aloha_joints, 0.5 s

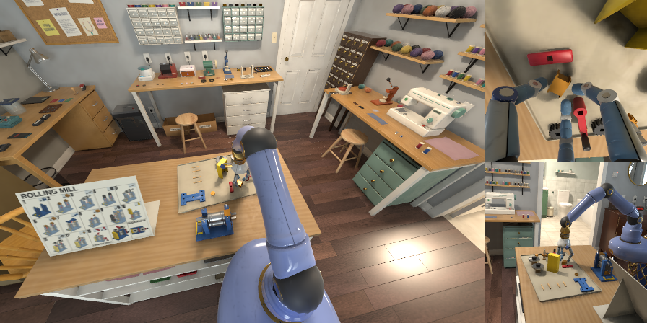R joints -8 51 -4 86 4 44 38, 591 51 45, 0 0 -100, 82 -57 0, 37, tips 0 -41 147, 17 9 147, -17 9 146. Torso joints 578. Base. Camera 20 137 784, 69 -12 -72, -17 -98 0
[-0.141, 0.884, -0.067, 1.492, 0.071, 0.769, 0.657, 0.26, 0.000, -0.041, 0.147, 0.017, 0.009, 0.147, -0.017, 0.009, 0.146, 0.578, 0.000, 0.000, 0.000]

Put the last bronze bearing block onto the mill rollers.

[-0.140, 0.908, -0.061, 1.504, 0.078, 0.730, 0.654, 0.25, 0.000, -0.037, 0.147, 0.017, 0.009, 0.147, -0.016, 0.009, 0.147, 0.578, 0.000, 0.000, 0.000]
